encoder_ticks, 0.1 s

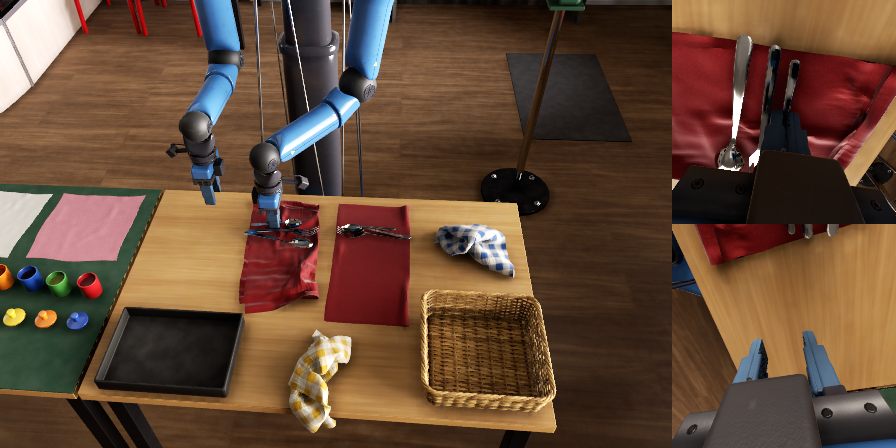R joints 0 -16 113 0 -97 -90, 339 -215 90, 1 0 -100, 100 0 1, 41. L joints -43 6 78 0 -84 -46, 366 -49 22, 0 0 -100, -100 -2 0, 5. Torso joints 786. Base. Camera 1457 268 1156, -69 -9 -72, -10 99 -3
2048,1870,3330,2049,947,1024,41,1562,2119,2937,2049,1088,1525,5,786,0,0,2048

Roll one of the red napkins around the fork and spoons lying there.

2048,1870,3330,2050,947,1024,41,1562,2119,2934,2049,1092,1524,0,786,0,0,2048
